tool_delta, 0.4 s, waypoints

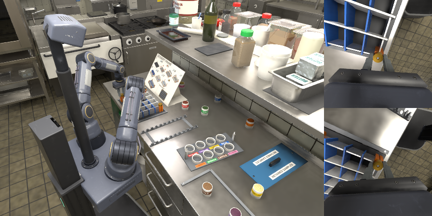R -191 935 1241, 0 100 0, -51 -1 -86, 29. L -325 935 1475, 0 100 0, -76 0 -66, 29. Base. Camera 1009, 0 59 81, 100 0 0

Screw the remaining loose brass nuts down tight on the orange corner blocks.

R500500500500500515491 L500500500500500501491 B500500500
